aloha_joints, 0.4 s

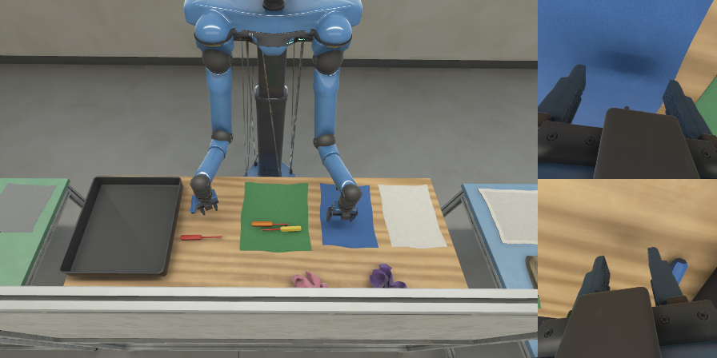R joints 9 10 100 0 -109 -32, 488 -282 69, 1 0 -100, 39 -92 0, 48. L joints 12 16 89 0 -106 -12, 523 312 59, 0 0 -100, 0 -100 0, 94. Torso joints 756. Base. Camera 1092 -19 1278, -54 1 -84, 0 100 1
[0.214, 0.285, 1.558, 0.000, -1.843, -0.214, 1.00, 0.162, 0.178, 1.738, -0.001, -1.911, -0.563, 0.51, 0.756, 0.000, 0.000, 0.000]

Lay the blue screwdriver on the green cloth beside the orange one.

[0.214, 0.285, 1.558, 0.000, -1.843, -0.214, 1.00, 0.283, 0.178, 1.738, 0.002, -1.911, -0.418, 0.51, 0.756, 0.000, 0.000, 0.000]
